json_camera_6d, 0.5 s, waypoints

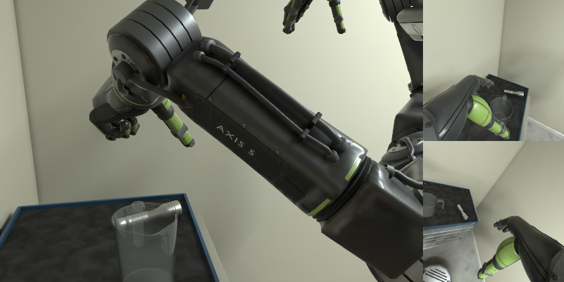R 218 -242 835, -1 96 28, -84 -16 52, 96, tips 15 -12 123, 21 106 124, 4 106 125, -13 107 122, -28 104 102. L -84 -18 550, 24 55 80, 85 27 -45, 96, tips 15 12 123, 23 -106 124, 6 -106 125, -10 -40 66, -21 -39 60. Camera 1437, 1 -96 -28
{"right": {"position": [0.218, -0.242, 0.835], "rotation": [-0.540, 0.231, -0.809, -0.842, -0.156, 0.517], "gripper": 0.096, "thumb": [0.015, -0.012, 0.123], "index": [0.021, 0.106, 0.124], "middle": [0.004, 0.106, 0.125], "ring": [-0.013, 0.107, 0.122], "little": [-0.028, 0.104, 0.102]}, "left": {"position": [-0.084, -0.018, 0.550], "rotation": [0.464, -0.790, 0.402, 0.852, 0.274, -0.446], "gripper": 0.096, "thumb": [0.015, 0.012, 0.123], "index": [0.023, -0.106, 0.124], "middle": [0.006, -0.106, 0.125], "ring": [-0.010, -0.040, 0.066], "little": [-0.021, -0.039, 0.060]}}

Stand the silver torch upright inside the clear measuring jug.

{"right": {"position": [0.217, -0.242, 0.837], "rotation": [-0.540, 0.230, -0.810, -0.842, -0.156, 0.517], "gripper": 0.096, "thumb": [0.015, -0.012, 0.123], "index": [0.021, 0.106, 0.124], "middle": [0.004, 0.106, 0.125], "ring": [-0.013, 0.107, 0.122], "little": [-0.028, 0.104, 0.102]}, "left": {"position": [-0.138, 0.026, 0.727], "rotation": [0.533, -0.816, 0.222, 0.732, 0.314, -0.605], "gripper": 0.096, "thumb": [0.015, 0.012, 0.123], "index": [0.023, -0.106, 0.124], "middle": [0.006, -0.106, 0.125], "ring": [-0.010, -0.040, 0.066], "little": [-0.021, -0.039, 0.060]}}
